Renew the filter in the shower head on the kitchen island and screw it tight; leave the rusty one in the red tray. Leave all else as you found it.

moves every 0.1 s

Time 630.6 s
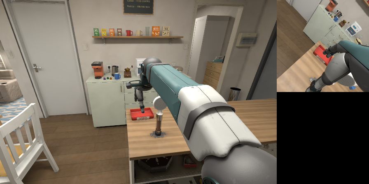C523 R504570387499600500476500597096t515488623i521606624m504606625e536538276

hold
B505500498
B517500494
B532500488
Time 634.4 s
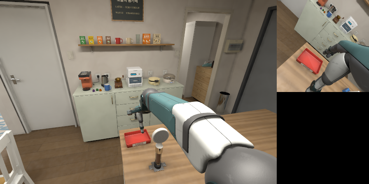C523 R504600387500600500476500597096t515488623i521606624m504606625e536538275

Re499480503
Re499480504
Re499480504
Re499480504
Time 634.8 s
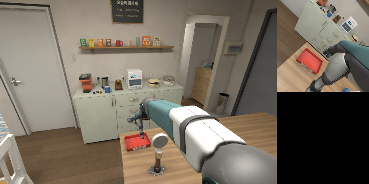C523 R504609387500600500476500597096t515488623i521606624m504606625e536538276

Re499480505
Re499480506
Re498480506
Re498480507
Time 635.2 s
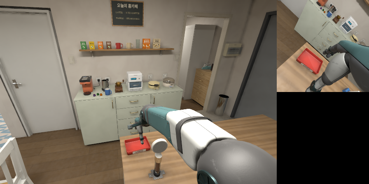C523 R504618387500600500476500597096t515488623i521606624m504606625e535538279

Re498480507
Re498480508
Re498480508
Re498480509
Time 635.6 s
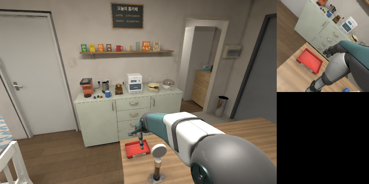C523 R504627387500600500476500597096t515488623i521606624m504606625e535538282

Re498482509
Re498485507
Re498488506
R500499500e499489506
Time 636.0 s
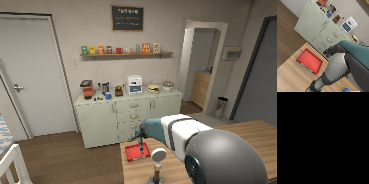C523 R504635387499600500476500597096t515488623i521606624m504606625e534539285

Re499490505
Re499492504
hold
R500499500e499495503
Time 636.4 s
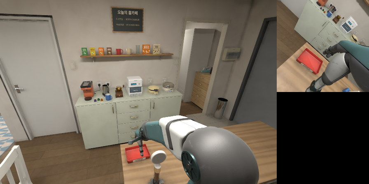C523 R504639387499600500476500597096t515488623i521606624m504606625e533539287

Re499495502
hold
hold
hold
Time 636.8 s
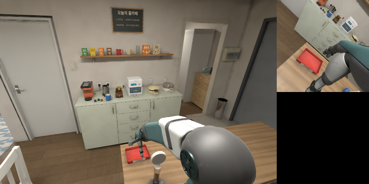C523 R504640387499600500476500597096t515488623i521606624m504606625e533540288

R507498502497506502500
R515497505493513505500
R523495508490521508500
R530494509488527510500
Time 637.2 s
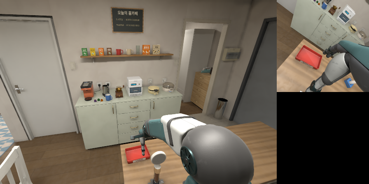C523 R510639389491599492494508600096t515488623i521606624m504606625e534540290

R533494507487530510500
R534494506486531510500
R535494504487531509500
R535495501487531508500
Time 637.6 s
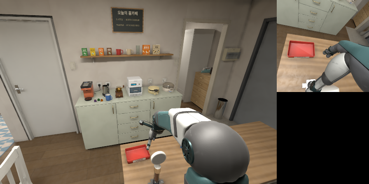C523 R523636391470593481536530588096t515488623i521606624m504606625e536541294

R534494496487532508500
R533494493488532507500
R532494487488533506500
R530494482488533506500
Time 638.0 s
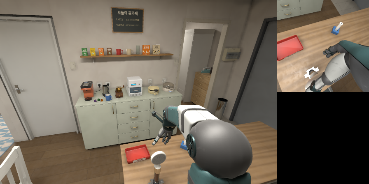C523 R535633388450585484568550554096t515488623i521606624m504606625e539541295

R528494479488532505500
R526494478488530504500
R521495482490524503500
R514497487493517501500
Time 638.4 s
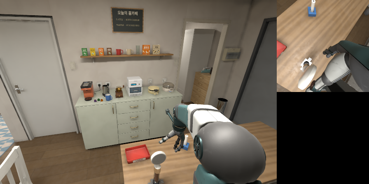C523 R546631379441580495579559512096t515488623i521606624m504606625e541541293

R507499493496509501500
hold
R500500500500500500500
hold
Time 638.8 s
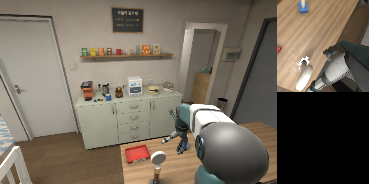C523 R548630378440580497580560503096t515488623i521606624m504606625e542541292

R498501500
R492507500500497500500
R486516500500495500500
R480523500500494500500
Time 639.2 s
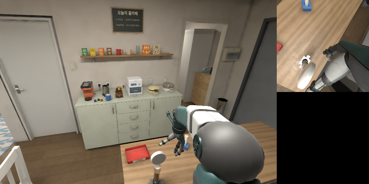C523 R543635378440580494579560507096t515488623i521606624m504606625e541541293

R477527499501493500500
R479526498501494500500
R482524498500495500500
R484521499500496500500
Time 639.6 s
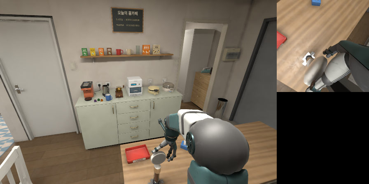C523 R535646377441580489579560515096t515488623i521606624m504606625e540542297

R487517499500497500500
R493510499
R498503499
hold
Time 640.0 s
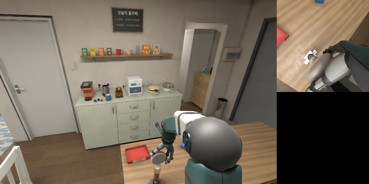C523 R532650376441580488578560516096t515488623i521606624m504606625e539543300

hold
Rt500505501i500495501m500494500
R500499500500501500500t500512501i500488501m500488500
Ri500487501m500488500
R500500500t500506500i500501500m500495500
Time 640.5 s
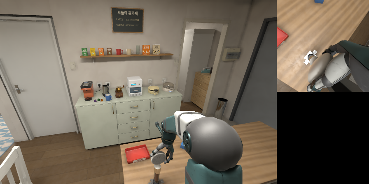C523 R532650376441580488578560515085t515497624i521598625m504596625e539543299

Rt500501500i500501501
Rt501518502i499487502m500495500
Rt502535499i499472501m500488500
Rt503548494i499464499m500483499
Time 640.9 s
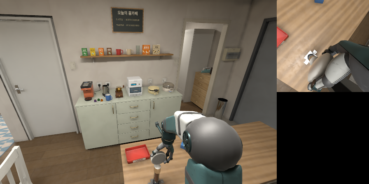C523 R532650376441580488578560515082t515499625i521597626m504595625e539543300

hold
R500499501501499500500t503548493
R501500502501494500500t502545494i499468499m501497500
R501500503501488500500t502539496i499471500m502501500
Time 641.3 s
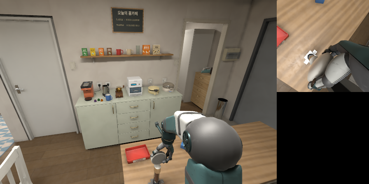C523 R532650376441580487578560517075t516501625i521598625m502585625e539543300

R501500503501483500500t500534497i499475500m502502500
R501500503501480500500t499530498i499477501m502503500
R500500504501474500500t498528499i499478501
R500500505501467500500t498523499i499480501m502504500
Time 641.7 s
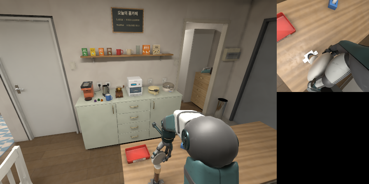C523 R532650376448580470569560539076t516501625i521599625m503587625e539544302

R500500505501460500500t498520500i499482502
R499500505501455500500t500519500i499483501m502504500
R498500505501453500500t501518501i499484502
R497500504501456500500t502517501i498484502m501504501
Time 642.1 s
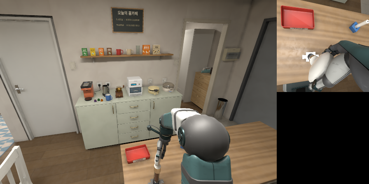C523 R532650377471580447539561569077t513501624i522598625m504588625e538546307

R498500503501465500500i498483502
R498500502501475500500t503523500i498479501m501502500
R499500501501486500500t503530499i498475501m501499500
R500500501t503533498i498473501m501498500
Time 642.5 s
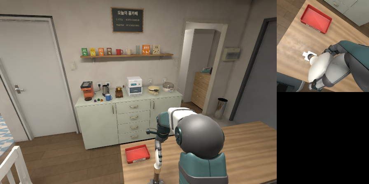C523 R532650377498580440503560580078t514500625i522598625m504588625e537547308

Rt503534497i498472500m501497500
Rt503533498i498473500
Rt502524500i498481501m501499500
Rt501508501i499494501
R500500501500501500500t500499500i500501500m500502500
Rt500497500i500503500m500504500
